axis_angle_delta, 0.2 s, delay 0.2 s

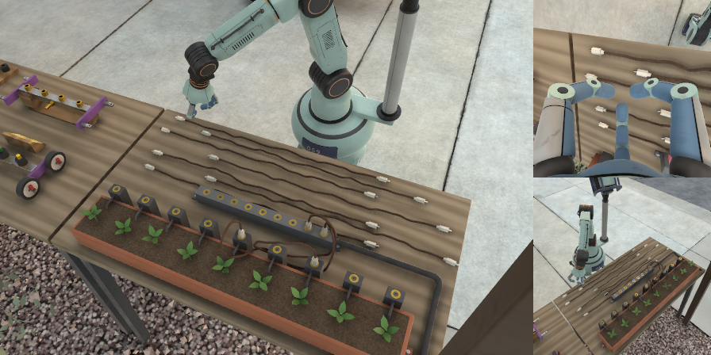R 296 -343 971, -15 -33 -93, 36 86 -36, 22, tips 0 -19 133, 17 10 133, -17 10 133. Base. Camera 1166 354 1908, -57 -30 -77, -42 90 -3

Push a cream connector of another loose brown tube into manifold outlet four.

position: -3.5 -6.4 -3.6; rotation: -0.49 0.10 0.87 22.3; gripper: 2.3; thumb: 0.0 0.0 0.0; index: 0.0 0.0 0.0; middle: -0.1 0.0 0.0
